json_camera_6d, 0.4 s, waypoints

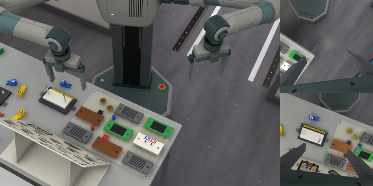R -295 -43 1553, -2 58 81, 96 24 -15, 128. L 261 -76 1521, -2 58 81, 96 -21 18, 128. Base. Camera 2279, 2 -58 -81
{"right": {"position": [-0.295, -0.043, 1.553], "rotation": [0.281, -0.779, 0.561, 0.959, 0.241, -0.146], "gripper": 0.128}, "left": {"position": [0.261, -0.076, 1.521], "rotation": [-0.275, -0.786, 0.554, 0.961, -0.212, 0.177], "gripper": 0.128}, "base": [0.000, 0.000, 0.000]}

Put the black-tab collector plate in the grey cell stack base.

{"right": {"position": [-0.298, -0.043, 1.554], "rotation": [0.281, -0.779, 0.561, 0.959, 0.239, -0.149], "gripper": 0.128}, "left": {"position": [0.258, -0.077, 1.521], "rotation": [-0.276, -0.785, 0.555, 0.961, -0.213, 0.176], "gripper": 0.128}, "base": [0.011, 0.039, -0.042]}
